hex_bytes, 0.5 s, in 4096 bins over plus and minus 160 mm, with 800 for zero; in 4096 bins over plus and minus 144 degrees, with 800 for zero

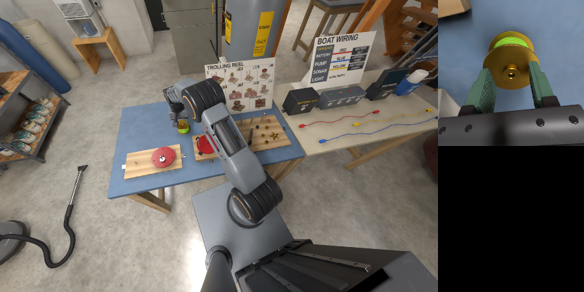R -212 635 560, 0 100 0, -98 0 -21, 46. Base. Head -22 58. Camera 1536, 0 85 53, 100 0 0

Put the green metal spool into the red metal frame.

7FC80287F8008017F9EFD800800800800800
